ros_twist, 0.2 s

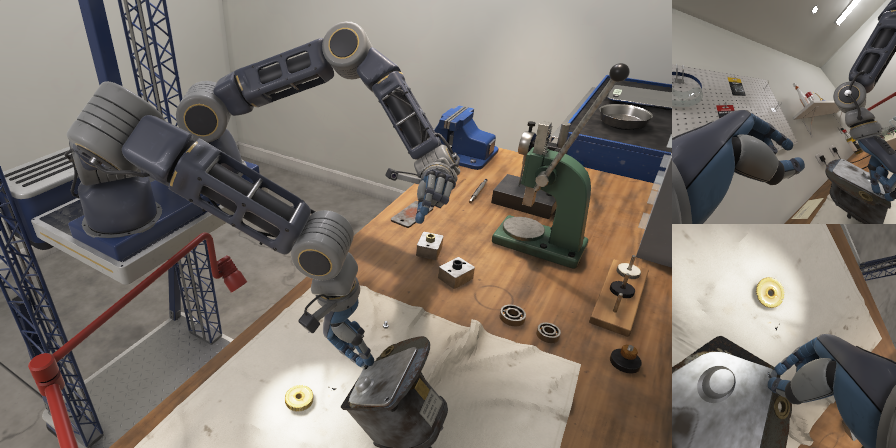R 830 -173 85, 71 5 -70, -70 22 -68, 0, tips 11 33 103, 13 52 104, 5 38 53, -8 35 48. L 809 47 233, 19 -89 -41, -40 32 -86, 6, tips 13 -26 104, 13 -53 105, 5 -36 62, -8 -34 55. Camera 1123 -674 704, -48 70 -54, 83 56 -1

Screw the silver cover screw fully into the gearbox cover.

right_twist: {linear: {x: -0.001, y: 0.003, z: -0.003}, angular: {x: -0.29, y: -0.04, z: 0.30}}
right_gripper: {position: 0.000}
right_thumb: {thumb_x: 0.000, thumb_y: 0.000, thumb_z: 0.000}
right_index: {index_x: 0.000, index_y: -0.012, index_z: 0.000}
right_middle: {middle_x: 0.000, middle_y: 0.000, middle_z: 0.000}
right_ring: {ring_x: 0.000, ring_y: 0.000, ring_z: 0.000}
left_twist: {linear: {x: 0.000, y: 0.005, z: 0.000}, angular: {x: 0.00, y: 0.00, z: 0.00}}
left_gripper: {position: 0.007}
left_thumb: {thumb_x: 0.000, thumb_y: 0.000, thumb_z: 0.000}
left_index: {index_x: 0.000, index_y: 0.000, index_z: 0.000}
left_middle: {middle_x: 0.000, middle_y: 0.000, middle_z: 0.000}
left_ring: {ring_x: 0.000, ring_y: 0.000, ring_z: 0.000}
